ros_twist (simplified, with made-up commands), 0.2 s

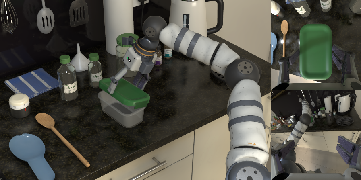R 270 -30 266, 27 87 -41, 85 -42 -33, 120. L 406 576 102, 4 41 -91, 74 -62 -25, 97. Camera -719 324 868, 81 16 -56, 18 -98 -2

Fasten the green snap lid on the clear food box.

right_twist: {linear: {x: 0.000, y: 0.000, z: 0.000}, angular: {x: 0.00, y: 0.00, z: 0.00}}
right_gripper: {position: 0.120}
left_twist: {linear: {x: -0.011, y: 0.024, z: -0.037}, angular: {x: 0.00, y: 0.00, z: 0.00}}
left_gripper: {position: 0.087}
